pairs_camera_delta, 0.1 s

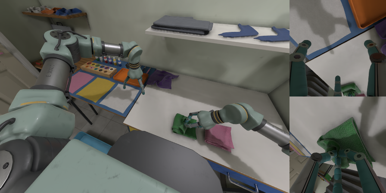R 252 158 572, -53 38 76, 5 91 -42, 5, tips 0 -9 145, 9 5 144, -10 6 147. L -59 -72 672, 0 67 74, 39 -69 62, 142, tips 0 82 147, 71 -41 146, -71 -41 147. Base. Head 22 48. Camera 1322, 0 -67 -75

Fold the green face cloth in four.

R: position x=+2 y=+1 z=-1 grip=+4 thumb thumb_x=+0 thumb_y=+15 thumb_z=-10 index index_x=-19 index_y=-11 index_z=-13 middle middle_x=+22 middle_y=-13 middle_z=-17 | L: position x=+0 y=+0 z=+0 rotation rx=+0.0 ry=+0.0 rz=+0.0 thumb thumb_x=+0 thumb_y=+0 thumb_z=+0 index index_x=+0 index_y=+0 index_z=+0 middle middle_x=+0 middle_y=+0 middle_z=+0 | base forward=+0 left=+0 turn_left=+0.0 | head pan=-0.1 tilt=+0.0
